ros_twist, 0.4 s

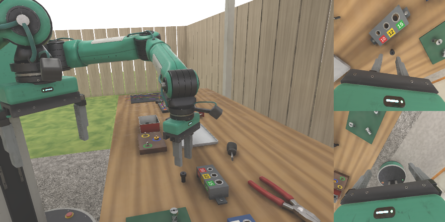R 623 -59 1025, 0 0 -100, 0 -100 0, 110. L 719 226 891, 0 0 -100, 0 -100 0, 38. Camera 1011 -207 1189, -59 75 -29, 79 61 -5

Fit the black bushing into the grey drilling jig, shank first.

right_twist: {linear: {x: 0.000, y: 0.000, z: 0.000}, angular: {x: 0.00, y: 0.00, z: 0.00}}
right_gripper: {position: 0.110}
left_twist: {linear: {x: 0.010, y: -0.020, z: -0.079}, angular: {x: 0.00, y: 0.00, z: 0.00}}
left_gripper: {position: 0.030}
